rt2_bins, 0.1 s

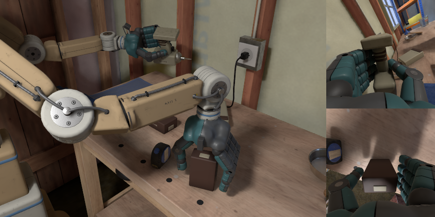R 520 -573 65, 1 -1 -100, 57 -82 1, 103, tips 0 -66 180, 43 63 184, 14 63 184, -14 63 184, -43 63 184. L 764 -25 233, 61 -79 -1, -69 -53 -48, 33, tips 0 33 180, 43 -25 184, 14 -25 184, -14 -25 184, -43 -25 184. Camera 73 -1015 621, 49 71 -50, 82 -57 -1

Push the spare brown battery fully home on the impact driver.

0 129 128 128 120 141 128 84 128 128 128 128 128 128 128 128 128 128 128 128 128 128 128 128 128 128 128 128 128 226 128 128 128 128 128 128 128 128 128 128 128 128 128 128 128
